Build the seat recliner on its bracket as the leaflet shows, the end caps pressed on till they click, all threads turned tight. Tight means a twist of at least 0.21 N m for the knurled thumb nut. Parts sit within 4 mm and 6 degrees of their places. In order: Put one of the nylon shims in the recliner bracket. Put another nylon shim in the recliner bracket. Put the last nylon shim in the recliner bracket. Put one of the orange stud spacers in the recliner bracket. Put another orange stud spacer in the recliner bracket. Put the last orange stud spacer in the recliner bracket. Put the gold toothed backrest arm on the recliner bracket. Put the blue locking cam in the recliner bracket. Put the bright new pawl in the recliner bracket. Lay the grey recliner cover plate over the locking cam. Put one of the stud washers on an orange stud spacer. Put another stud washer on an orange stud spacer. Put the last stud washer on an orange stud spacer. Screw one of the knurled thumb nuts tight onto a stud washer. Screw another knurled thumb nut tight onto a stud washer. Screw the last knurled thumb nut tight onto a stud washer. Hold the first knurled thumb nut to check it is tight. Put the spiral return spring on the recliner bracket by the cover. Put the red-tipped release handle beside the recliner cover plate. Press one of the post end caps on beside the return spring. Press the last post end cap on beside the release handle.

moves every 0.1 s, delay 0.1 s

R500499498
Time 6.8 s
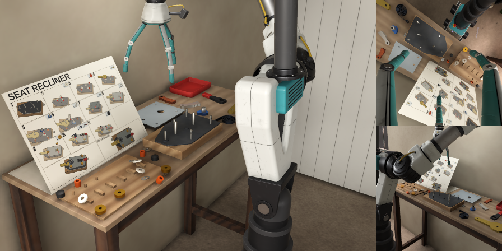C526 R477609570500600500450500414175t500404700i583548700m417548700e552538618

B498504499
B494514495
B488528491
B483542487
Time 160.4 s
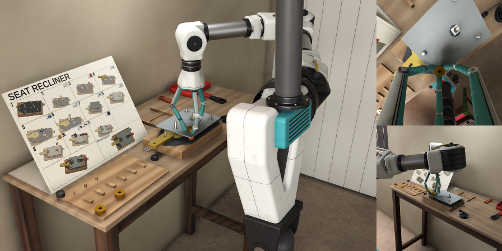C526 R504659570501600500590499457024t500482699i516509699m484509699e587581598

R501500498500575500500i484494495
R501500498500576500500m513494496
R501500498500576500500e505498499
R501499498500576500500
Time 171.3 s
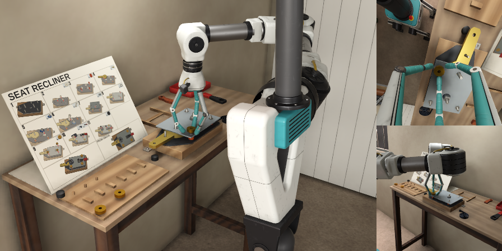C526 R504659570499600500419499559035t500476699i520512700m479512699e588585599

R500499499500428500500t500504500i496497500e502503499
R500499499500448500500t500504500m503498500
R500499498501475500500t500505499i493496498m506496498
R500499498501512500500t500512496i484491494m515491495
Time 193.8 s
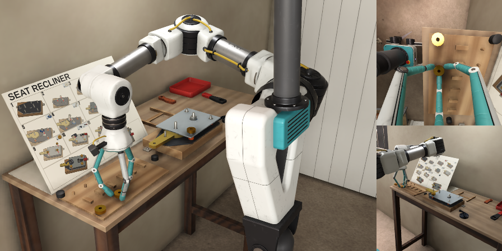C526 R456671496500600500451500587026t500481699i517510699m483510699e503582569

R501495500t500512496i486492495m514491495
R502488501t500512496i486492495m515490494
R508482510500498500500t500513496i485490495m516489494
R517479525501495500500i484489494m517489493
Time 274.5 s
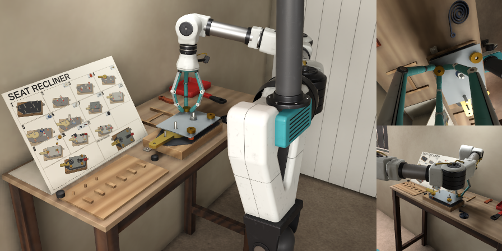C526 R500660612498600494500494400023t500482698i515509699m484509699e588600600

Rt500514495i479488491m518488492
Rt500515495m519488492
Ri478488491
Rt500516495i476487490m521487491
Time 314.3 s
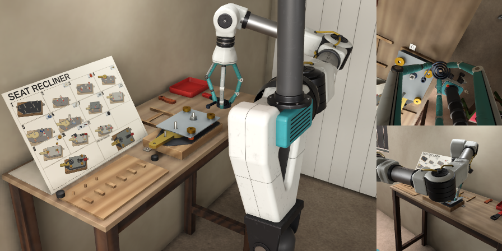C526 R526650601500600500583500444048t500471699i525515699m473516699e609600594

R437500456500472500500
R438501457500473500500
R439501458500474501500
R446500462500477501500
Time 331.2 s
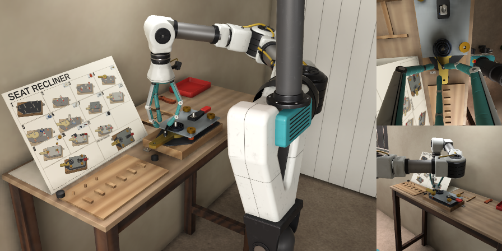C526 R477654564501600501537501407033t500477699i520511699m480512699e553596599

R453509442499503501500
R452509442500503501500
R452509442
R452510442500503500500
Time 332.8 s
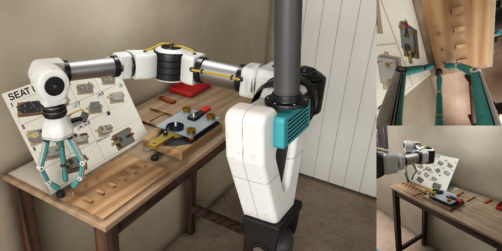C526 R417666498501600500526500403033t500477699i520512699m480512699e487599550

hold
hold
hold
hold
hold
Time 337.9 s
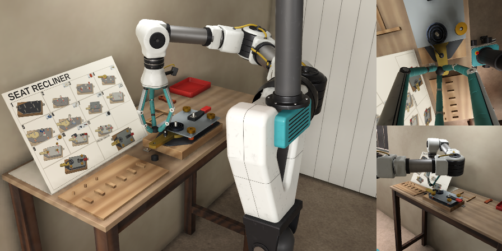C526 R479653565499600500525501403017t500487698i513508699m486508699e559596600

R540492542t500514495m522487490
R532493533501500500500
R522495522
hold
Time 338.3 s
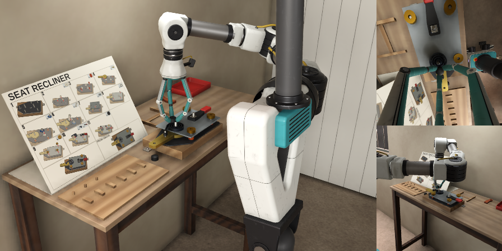C526 R491652577499600501525501403017t500487698i513508699m486509699e574596601

hold
hold
hold
R499504500
R498510502499500500500
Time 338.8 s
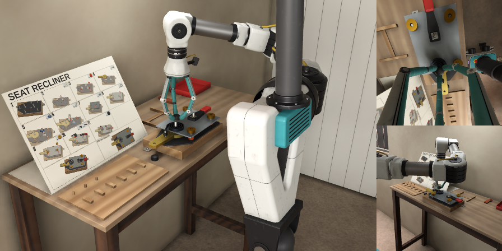C526 R492651578499600501525501403017t500487698i513508699m486509699e576597601

R498513502
R499513501
R500509499
hold
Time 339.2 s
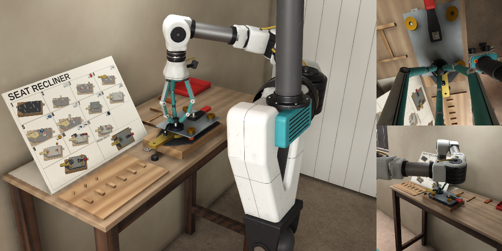C526 R491656579499600500525500403017t500487698i513508699m486509699e576598601

hold
Ri478488490m523488490
hold
hold
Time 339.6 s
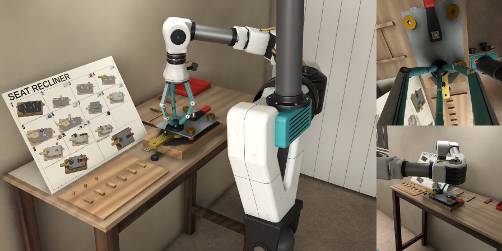C526 R491656579499600500525500403016t500487698i513508699m487509699e576598601

R500500499
R500502499
R500503499
R500505499
R500506499
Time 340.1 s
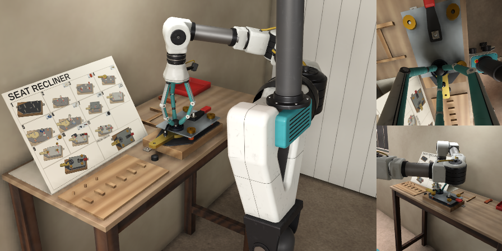C526 R491657579499600500525500403016t500488698i513507698m487509698e576599601

R500507499t500513496i477490491m521487491
hold
hold
R500503499e504498500
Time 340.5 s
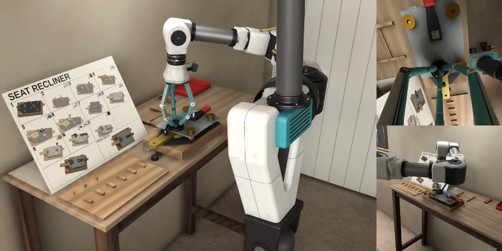C526 R491657579499600500525500403016t500488698i513507698m487509698e576599601

R500500499
R500497499
R500495499
R500495499
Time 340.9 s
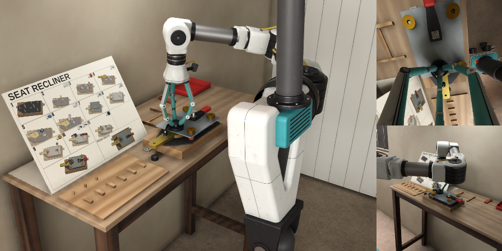C526 R491657579499600500525500403016t500488698i513508698m487509699e576598601

hold
hold
R500497499
R500498499t500510497i482492493m517489493
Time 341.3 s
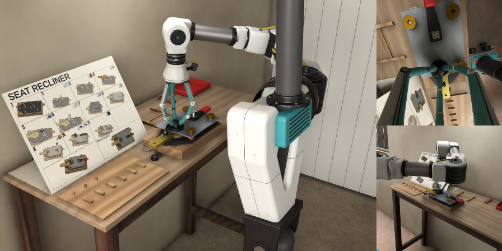C526 R491657579499600500525500403017t500488698i513508699m487509699e576598601

Rt500503499i494497498m506496498
Rt500499500i501500500m499500500
Rt500499500i501500500m499500500
Rt500498500i501500500m498500500
R501499498t500498500i501501500m498500500
Rt500494500i503502500m496502500
Rt500494501i504502500m496501500
Rt500495501i503501500m498500500
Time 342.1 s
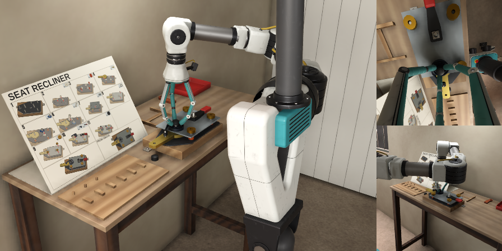C526 R491656579499600500525500403027t500482699i517511699m482512699e576597601

Rt500497501
hold
hold
R500488499
R500478498t500497500i503501500m498501500
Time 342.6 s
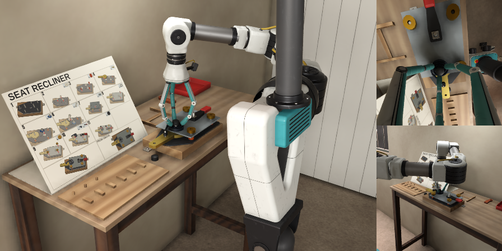C526 R491656579499600500525500403032t500478700i519512699m481511699e576597601

R497472493500497500500t500494500i506503500m495503500
R494475486500491500500
R488487475500481500500
R483502464500472500500
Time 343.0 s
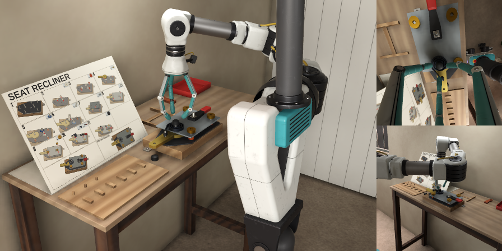C526 R490649576499600500533500406044t500472700i525514699m476514699e573595601

R478514453500464499500
R475520446500459499500
R474522444500457500500e455507494
R475522445500458500500
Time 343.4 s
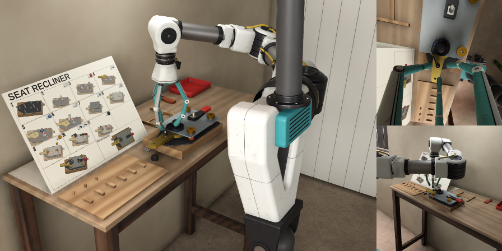C526 R482654561500600500569500427044t500472700i525515699m476514699e559597600

R480519454500464500500
R485514465500473500500
R491508478500483501500
hold
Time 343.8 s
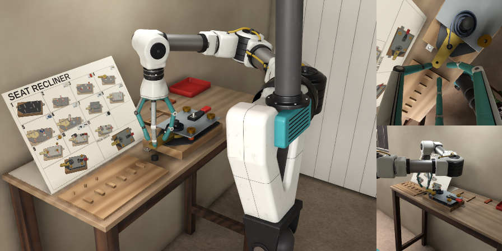C526 R476660549501600500589500454044t500472700i525515699m476514699e548599598

hold
hold
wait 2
R501496499
R500494499
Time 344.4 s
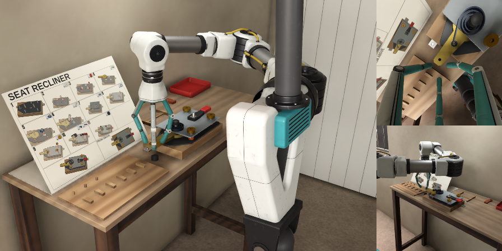C526 R475660548500600500590500457044t500472700i525515699m476514699e548599598

R500496499
R500501499
hold
R500502499
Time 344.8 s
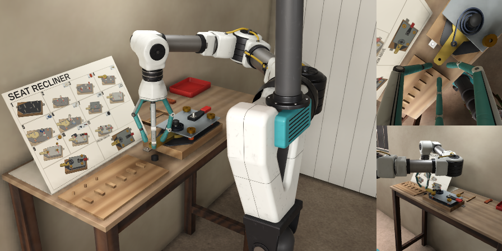C526 R475659548500600500590500457044t500472700i525515699m476514699e548599598

hold
hold
hold
R498502496500507499500t500505500i496497500m504497500
R496506495500515499500
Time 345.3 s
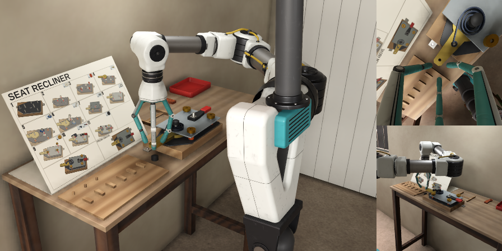C526 R475660548500600500590500457044t500472700i525515699m476514699e547599598

R494509494500520499500i496498500
R494510494500521500500t500505498i494497498m506497498
R496514495500516500500t500499500i499500500m501500500
R498517496t500499500m499501500
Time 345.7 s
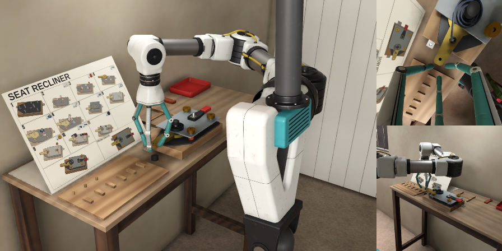C526 R474663547500600500580499439029t500479699i518511698m482510698e545601597

R501519500
R504517504
R506515507
R507512508
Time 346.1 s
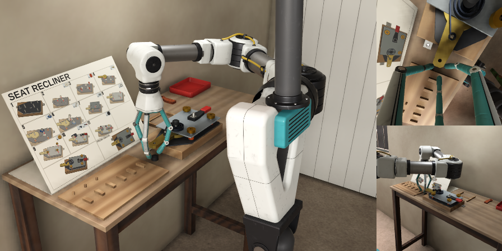C526 R474669547501600500576499435034t500477699i520512699m480512699e546604598

R505511506
R503510503
R501507501
R500503499
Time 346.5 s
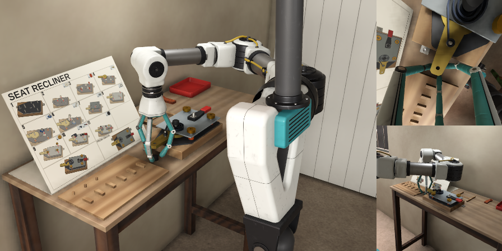C526 R475673549500600500576499435034t500477699i520512699m480512699e549605598

hold
hold
Rt500502500i498499500m501499500
Rt500504500i496498500m503498500
Rt500504500
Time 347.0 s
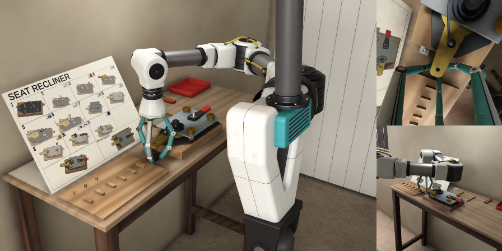C526 R475674549500600500576499435030t500479699i518511699m481511699e549605598

Rt500504500i496498500m503498500
Rt500504500i496498500m503498500
Rt500504500i496497500m503498500
Rt500505500i496497500m503498500
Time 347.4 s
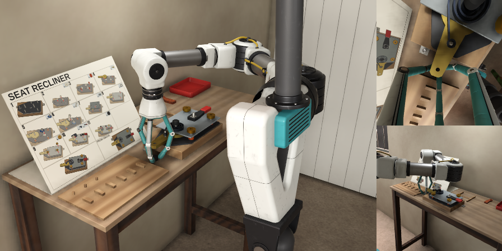C526 R475674549500600500576499435021t500483699i514509700m485509699e549605598

Rt500499500i501500500m504498500
Rt500503499i496497498m503498499
Rt500510497i487492495m511494496
Rt500514495i483490493m514492494
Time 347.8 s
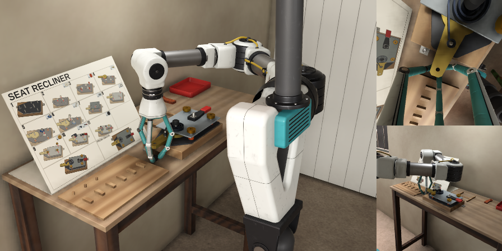C526 R475673549500600500576499435019t500484699i513508699m486508699e549605598

hold
Ri485490494
R499496496
R497493492
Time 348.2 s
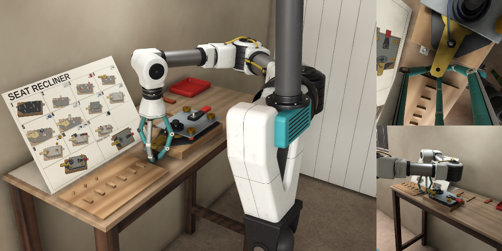C526 R475673549501600500576499435017t500486699i512508699m487508699e549605598

R494489488
R493485486
R495477489e492487498
R498469494
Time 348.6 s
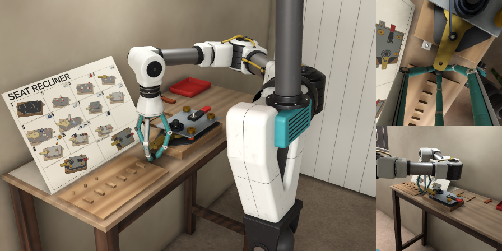C526 R473669546500600500576499435017t500486699i512508699m487508699e545603597

R503463502
R508460510
R515458523
R523460534
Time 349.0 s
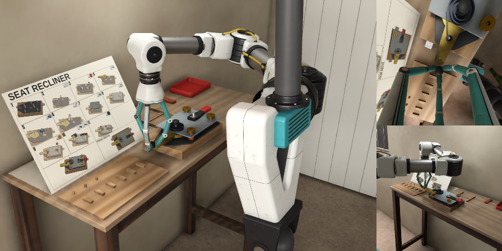C526 R475658549500600500576500435017t500486699i512508699m487508699e547598598

R529468545
R534479552
R536488556i486489494m514491494
R537494558
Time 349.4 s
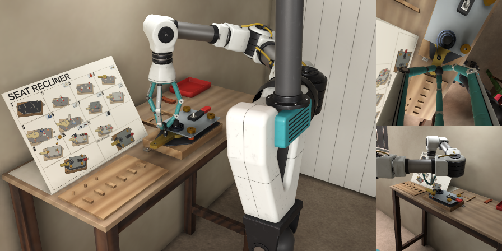C526 R485649564500600499576500435017t500486699i512508699m487508699e564596601

R538497559
R538498559
R537501557e552501497
R535503553
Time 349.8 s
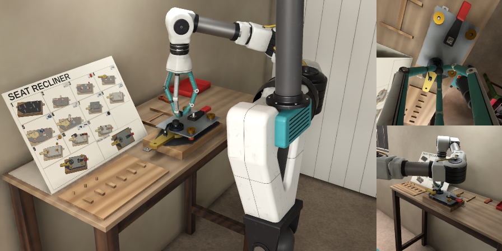C526 R497649583500600499576499435017t500485699i512508699m487508698e582597601

R529505544
R522504534
R513503520501500499500
hold
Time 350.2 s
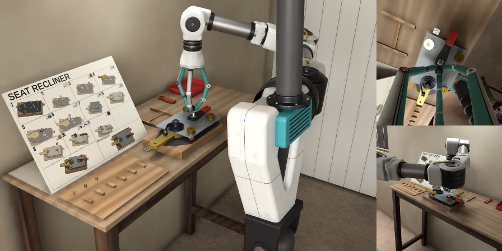C526 R505651596500600499576499435017t500485699i512508699m487508698e592597599

R502500502t500511497m513491495
hold
hold
hold
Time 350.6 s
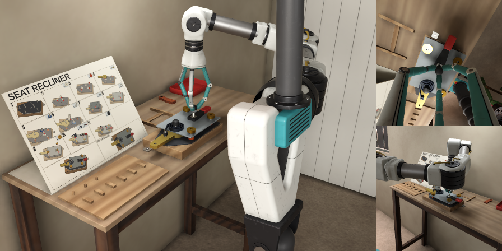C526 R506651597501600500576499435017t500485699i512507699m487507698e592597599

R501505499
R501511499500500499500
R501514499
R501513499
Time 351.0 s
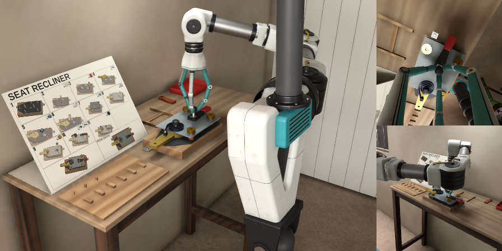C526 R506654597502600500576498435017t500485699i512507699m487507698e592598599

R500508498
hold
hold
R500500499
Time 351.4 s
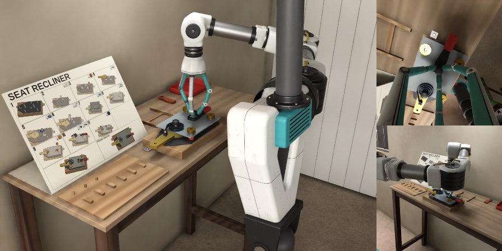C526 R506656597502600500576498435017t500485699i512507699m487507698e592599599

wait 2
R500501499
R500502499
R500503499t500513496i486489494m513490495
R500505499t500515495i483487493m516489493
R500506499t500517494i481486492m518487492
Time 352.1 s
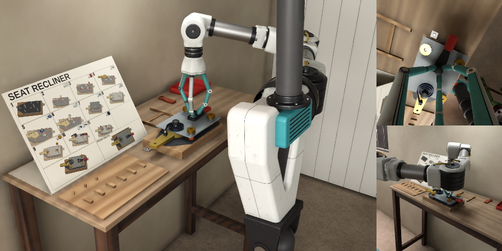C526 R506657597502600500576498435017t500485699i512507699m487507698e592599599

R501507499i480485491m519487492
Rm518487492
hold
R500503499
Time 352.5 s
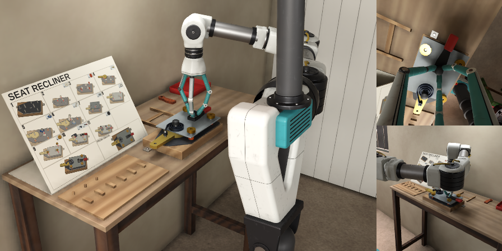C526 R506657597501600500576499435016t500485698i512507698m487507698e593599599

R500500499
R500497499
R500495499
R500495498
R500495498t500514495i484487493m515488493
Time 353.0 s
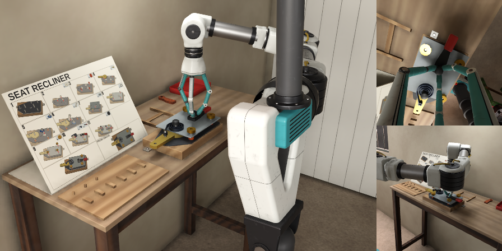C526 R506657597502600500576498435016t500485699i512507699m487507698e592599599

Rt500516495i482486492m518487492
Rt500517494i481485491m519486491
hold
hold
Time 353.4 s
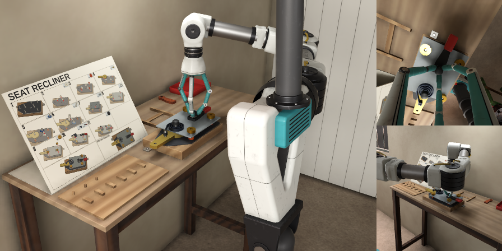C526 R506657597502600499576498435016t500485699i512507699m487507698e592599599

R500497498
R500498499t500513496i485489494m514490494
Rt500504498i495496498m505496498
Rt500499500i501500500m499500500
Rt500499500i501500500m499500500
Rt500498500i501501500m499501500
R500499498t500498500i502501500m498501500
Rt500496500i503501500m497502500
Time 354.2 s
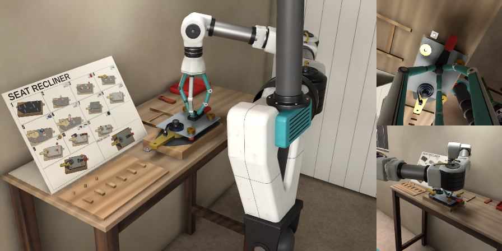C526 R506656597502600500576498435022t500483699i514509699m485509699e592599599

Rt500497500
Ri503501500
Rt500499500i503501500m499501500
Rt500499500i502501500
hold
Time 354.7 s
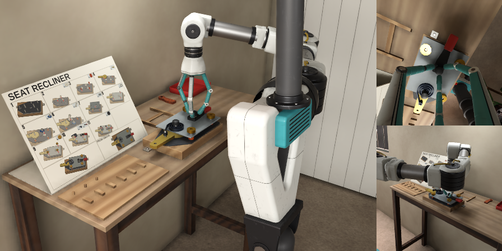C526 R506657597502600500576498435031t500478699i519511699m481511699e592599599

Ri501501500m499500500
Rt500499500
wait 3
R501489499
R501477498t500496500i503502500m496502500
R504462496t500490500i508505500m492505500
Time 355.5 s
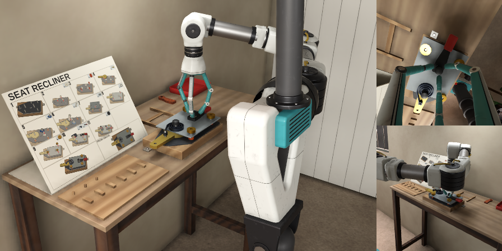C526 R506654597502600499576498435034t500477699i520512699m480511699e592598599

R508451493t500487500i511506500m489507500
R516445488i509505500e507484498
R522444484
R526445482
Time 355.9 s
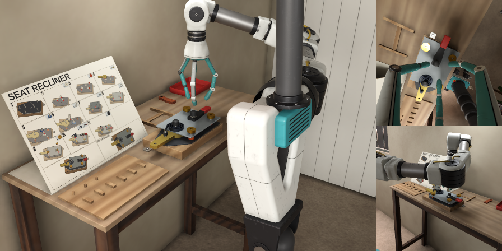C526 R510639594502600500576499435059t500464699i531518699m469518699e593594599

R526449482
R522458485
R517468487
R511480492e511486495
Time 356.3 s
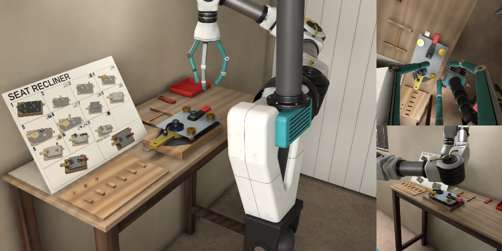C526 R517625589501600500576499435060t500464699i532518699m469518699e596590598

hold
hold
hold
hold
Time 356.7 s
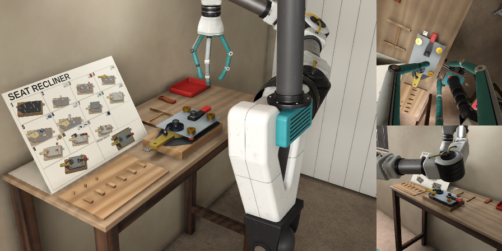C526 R519622589502600500576498435060t500464699i532518699m469518699e597587597

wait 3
R500498498
R499498497
hold
hold
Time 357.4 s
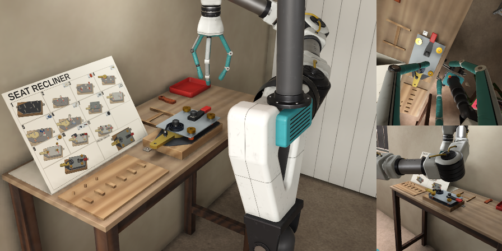C526 R519622588502600500576498435060t500464699i532518699m469518699e597587597

hold
hold
hold
hold
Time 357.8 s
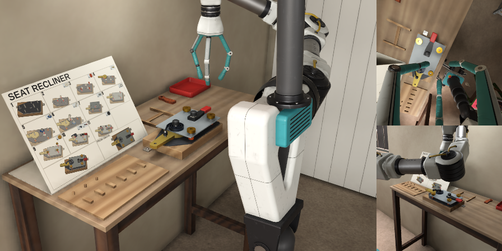C526 R518622588502600500576498435060t500464699i532518699m469518699e597587597

hold
hold
hold
